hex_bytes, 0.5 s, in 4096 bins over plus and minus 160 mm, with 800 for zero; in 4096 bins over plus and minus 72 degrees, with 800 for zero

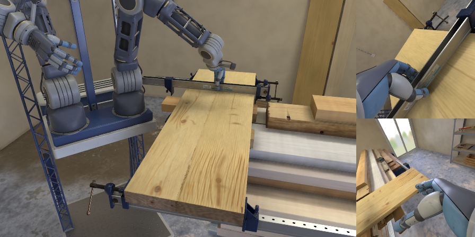R -285 219 756, 74 49 45, 36 27 -89, 81, tips 13 -10 103, 18 89 104, 3 90 105, -11 90 102. L 165 455 1093, 0 100 0, -38 0 -93, 28, tips 12 -19 104, 18 -59 105, 4 -59 105, -10 -60 102. Camera 1635, -1 49 87, 100 1 0

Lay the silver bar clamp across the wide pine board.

800800800800800800000800800800800800800800800800800800800804801805800800800C6580280D802800840807801856801800864801
